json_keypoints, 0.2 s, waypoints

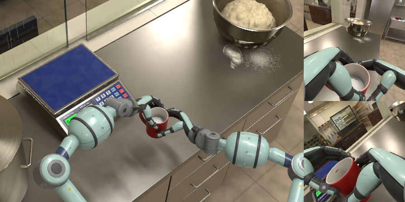R 580 138 190, 8 92 -39, 100 -9 0, 96, tips 15 -10 124, 21 104 125, 4 104 126, -12 104 121. L 580 149 221, -11 -63 -77, -99 17 0, 70, tips 14 -5 124, 21 -89 125, 4 -91 125, -13 -88 122. Camera -562 249 1675, 64 -4 -77, 4 -100 8
{"right": {"points": [570.3, 27.7, 237.3, 522.0, 142.8, 190.6, 637.5, 132.6, 190.1], "thumb": [14.8, -10.1, 123.6], "index": [21.2, 103.7, 124.9], "middle": [4.0, 103.6, 125.7], "ring": [-12.3, 104.5, 121.3]}, "left": {"points": [592.6, 224.4, 313.9, 535.1, 156.6, 221.5, 624.2, 141.5, 221.4], "thumb": [13.7, -4.6, 124.2], "index": [21.2, -88.9, 125.2], "middle": [4.0, -91.0, 125.2], "ring": [-12.7, -88.4, 121.6]}}

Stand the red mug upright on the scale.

{"right": {"points": [567.1, -2.9, 249.9, 518.6, 112.1, 203.1, 634.2, 102.1, 202.7], "thumb": [14.9, -12.2, 122.9], "index": [21.2, 105.9, 124.3], "middle": [4.1, 106.0, 125.7], "ring": [-12.0, 106.6, 121.2]}, "left": {"points": [596.4, 236.1, 318.0, 549.0, 164.9, 225.7, 624.2, 155.4, 225.5], "thumb": [16.7, -38.6, 119.2], "index": [20.7, -69.2, 124.1], "middle": [4.0, -80.1, 124.3], "ring": [-12.4, -83.1, 121.5]}}
